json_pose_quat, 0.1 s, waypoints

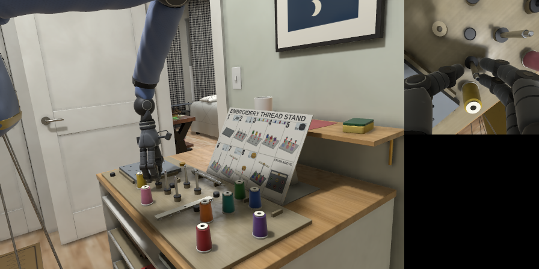R 586 -102 61, 0 -13 -99, -60 -79 10, 24, tips 0 -24 177, 15 22 178, -15 23 178. Camera 344 -1099 422, 40 89 -21, 90 -42 -8
{"arm": {"position": [0.586, -0.102, 0.061], "rotation": [0.061, 0.946, -0.318, 0.023], "gripper": 0.024, "thumb": [0.000, -0.024, 0.177], "index": [0.015, 0.022, 0.178], "middle": [-0.015, 0.023, 0.178]}}

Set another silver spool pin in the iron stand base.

{"arm": {"position": [0.587, -0.102, 0.058], "rotation": [0.059, 0.947, -0.316, 0.030], "gripper": 0.023, "thumb": [0.000, -0.021, 0.177], "index": [0.015, 0.020, 0.178], "middle": [-0.015, 0.020, 0.178]}}
